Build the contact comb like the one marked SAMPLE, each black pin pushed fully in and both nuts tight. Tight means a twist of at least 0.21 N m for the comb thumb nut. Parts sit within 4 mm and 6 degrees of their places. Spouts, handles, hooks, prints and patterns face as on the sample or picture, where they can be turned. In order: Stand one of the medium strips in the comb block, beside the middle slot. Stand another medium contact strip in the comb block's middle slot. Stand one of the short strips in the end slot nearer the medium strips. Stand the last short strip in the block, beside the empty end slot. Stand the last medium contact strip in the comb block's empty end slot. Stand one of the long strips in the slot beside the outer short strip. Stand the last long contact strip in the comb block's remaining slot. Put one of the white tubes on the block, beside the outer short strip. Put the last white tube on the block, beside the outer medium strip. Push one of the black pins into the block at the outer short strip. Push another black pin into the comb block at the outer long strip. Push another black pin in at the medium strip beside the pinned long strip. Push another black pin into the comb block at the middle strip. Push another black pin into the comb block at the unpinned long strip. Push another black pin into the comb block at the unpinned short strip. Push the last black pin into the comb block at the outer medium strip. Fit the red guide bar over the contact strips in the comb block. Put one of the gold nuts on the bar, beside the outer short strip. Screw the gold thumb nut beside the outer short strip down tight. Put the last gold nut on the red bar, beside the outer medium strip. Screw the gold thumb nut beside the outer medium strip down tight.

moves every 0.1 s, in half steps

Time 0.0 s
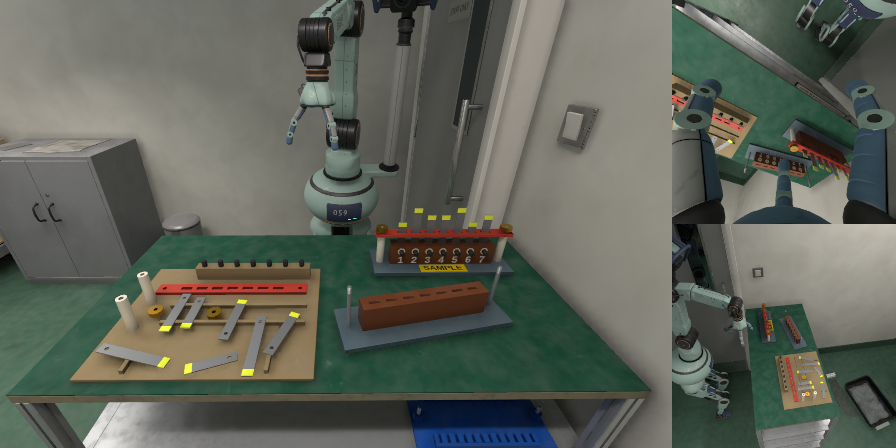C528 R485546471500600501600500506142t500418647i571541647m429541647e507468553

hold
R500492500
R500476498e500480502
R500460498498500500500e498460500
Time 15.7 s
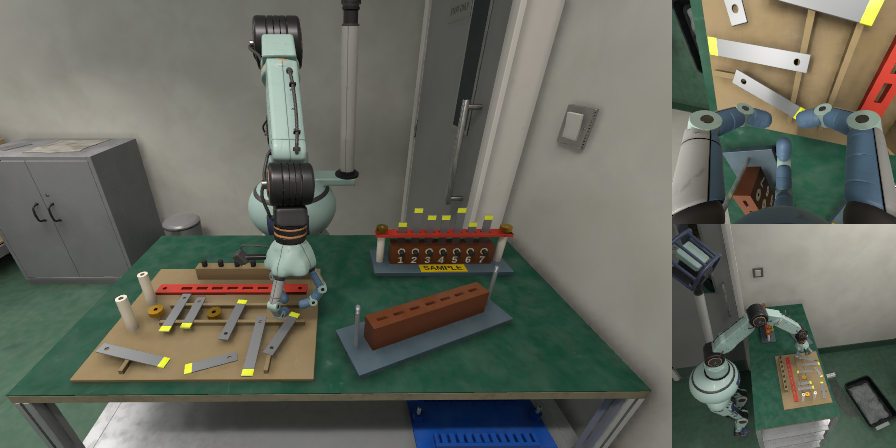C528 R474607367495599487536514592031t500477633i520512633m480512632e466490442

R500516500500498500500
hold
hold
R493512497
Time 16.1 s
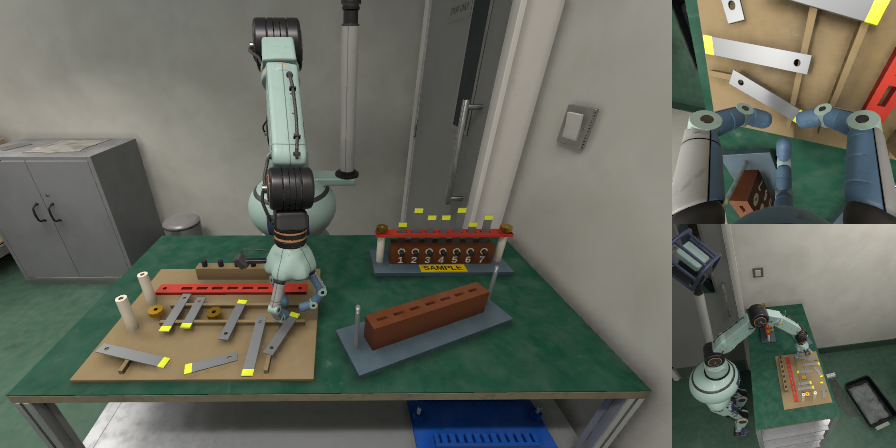C528 R474608367495599487535514593031t500477633i520512633m480512632e466491441

R489524494502500502500
R491528495
R498526498
R500520500
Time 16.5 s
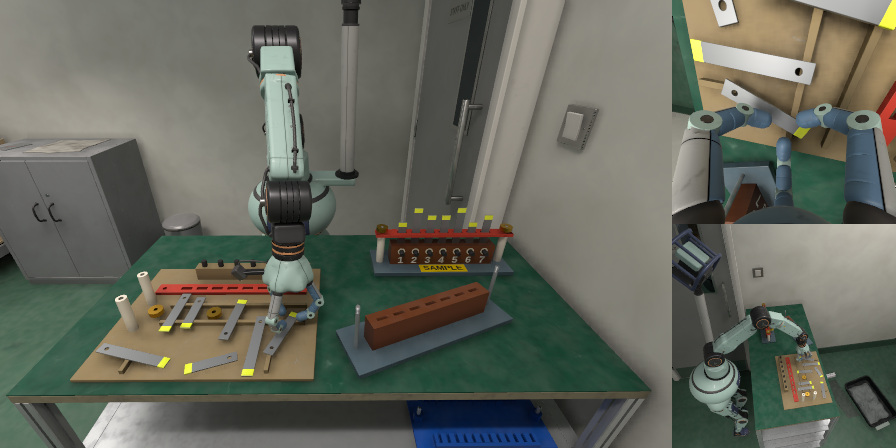C528 R472614366495599488535513593031t500477633i520512633m480512632e466495438

R500514500
R500508500
hold
hold
Rt500505500i496498500m504498500
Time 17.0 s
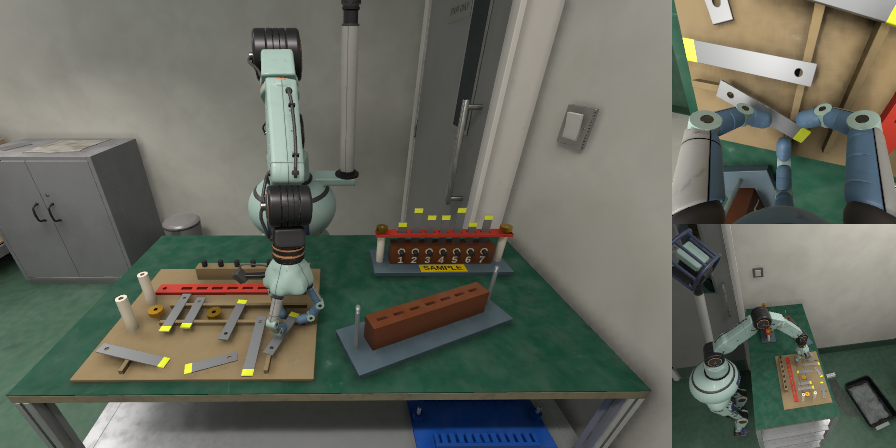C528 R472616366495599488535513593031t500477633i520512633m480512632e466496437

hold
Rt500505500i495497500m504498500
Rt500504500i495497500m504498500
Rt500503500m504498500
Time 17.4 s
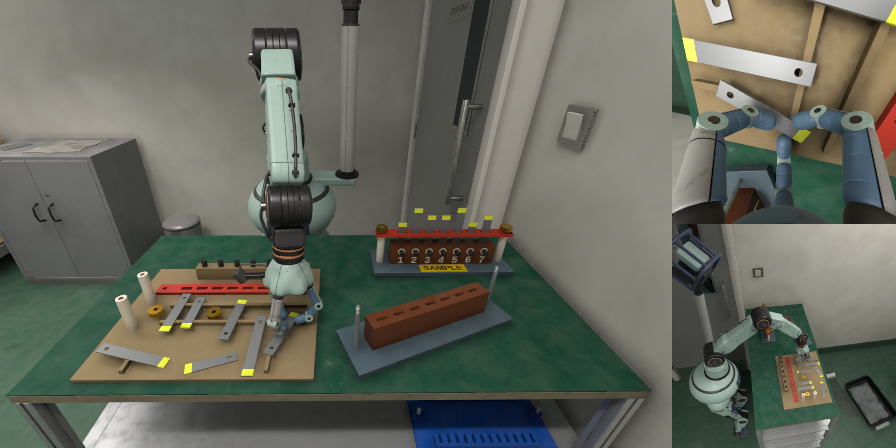C528 R472616366495599488535513593021t500482633i516509633m483509633e466496437

Rt500499499i497499498m503499498
Rt500499499i496498497m504498497
Rt500499499
Ri496499497
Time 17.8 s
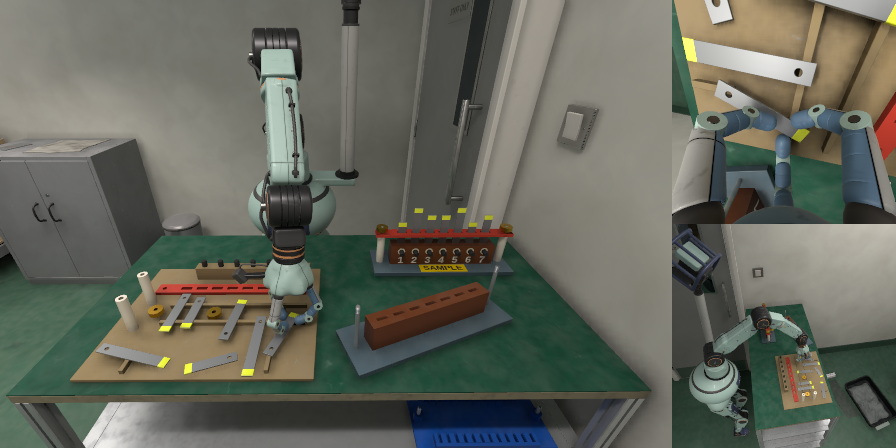C528 R472616366495599488535513593020t500482632i516508633m483508633e466496437

hold
hold
hold
hold
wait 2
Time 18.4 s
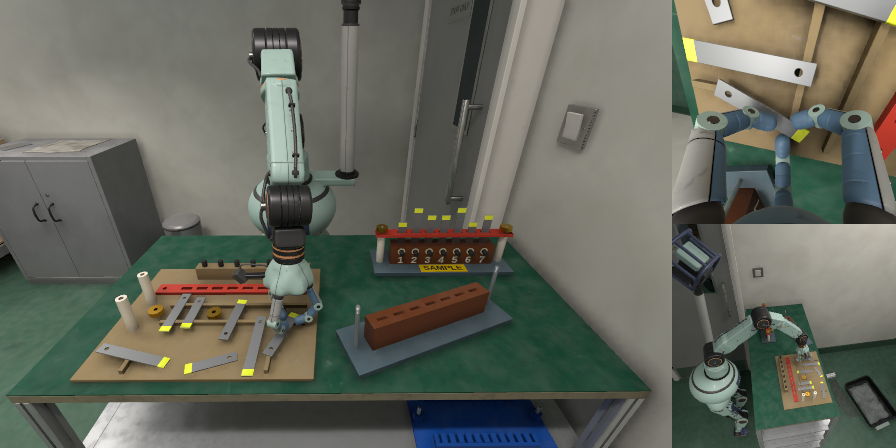C528 R472616366495599488535513593020t500483631i516508632m483508632e466496437

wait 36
R498494498
R498486498
R499478496
R499472492
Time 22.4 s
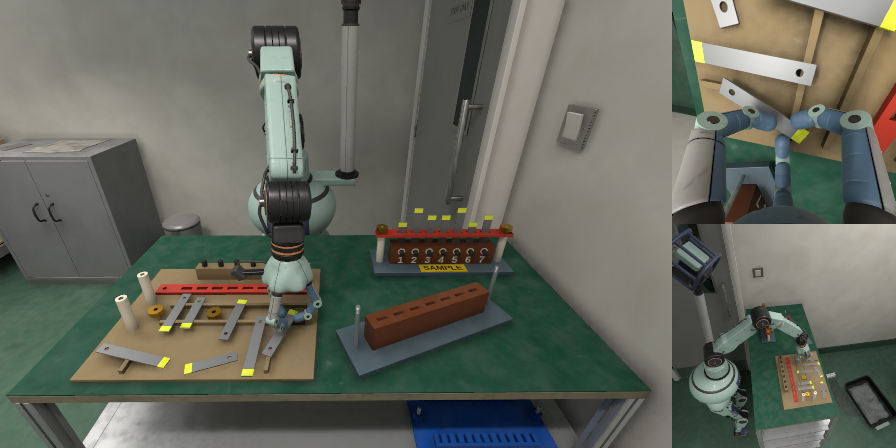C528 R472613365495599488535513593020t500483631i516508632m483508632e465495438

R496466487
R493462483
R490462479
R489462473
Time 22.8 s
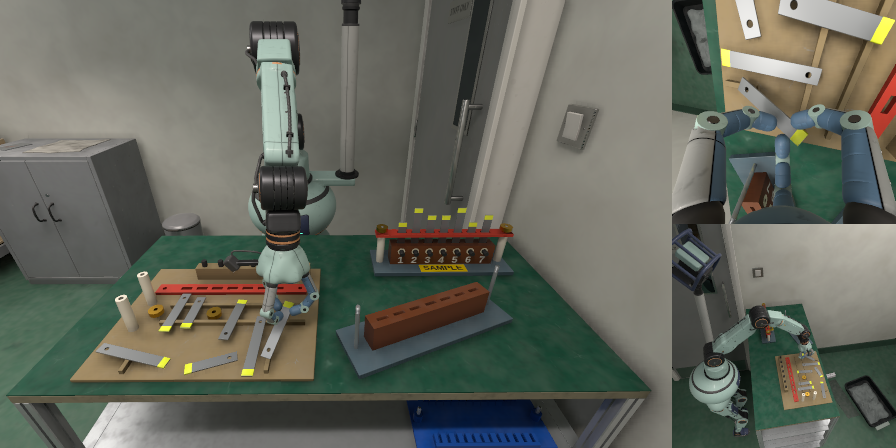C528 R471605362495599488535513593020t500483631i516508632m483508632e464493439

R489466469
R489472469
R489478471
R492486477
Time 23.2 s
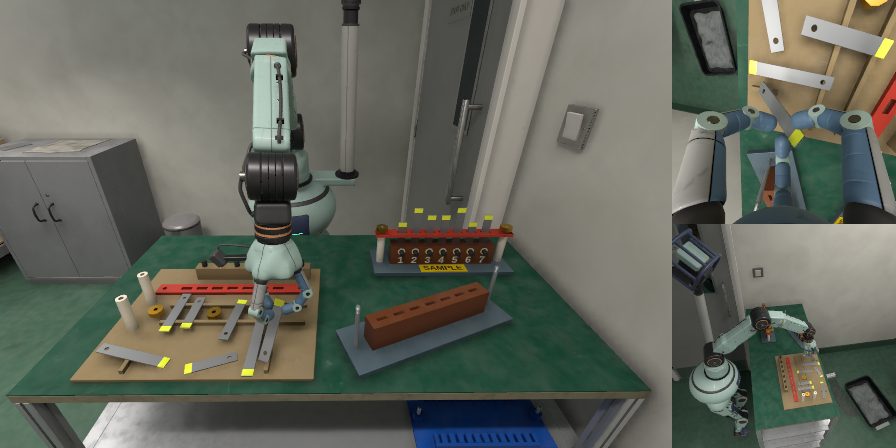C528 R468598355495599488535513593020t500483631i516508632m483508632e463494438

R496494487
hold
R500498500
hold
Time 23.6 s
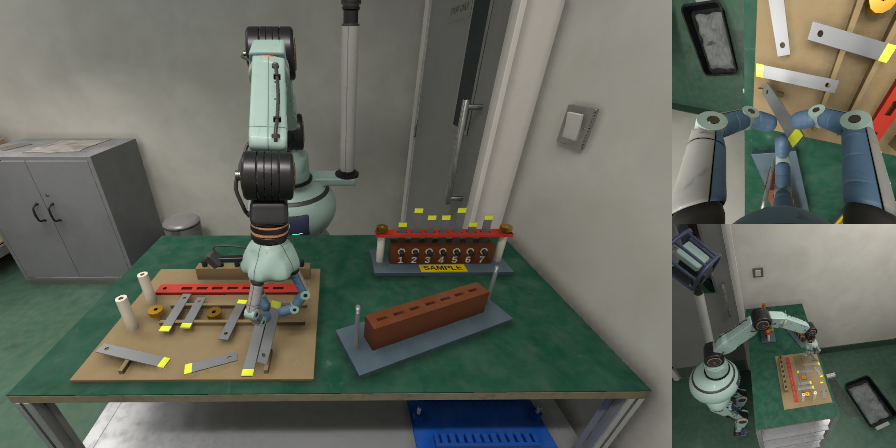C528 R468597354495599488535513593020t500483631i516508632m483508633e463495437

hold
hold
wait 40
R507486503500508498500
R515476506499516496500t500501499i495499497m505499497
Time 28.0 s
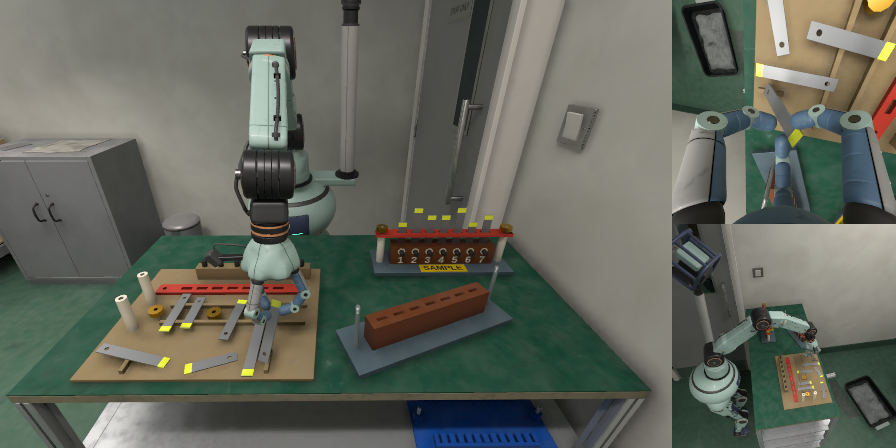C528 R468597354495599488536513592020t500483631i516508632m483508633e463494438

R524476510497524494500m506499497
R530482511497532492500
R536484512496534490500
R539486516496536490500
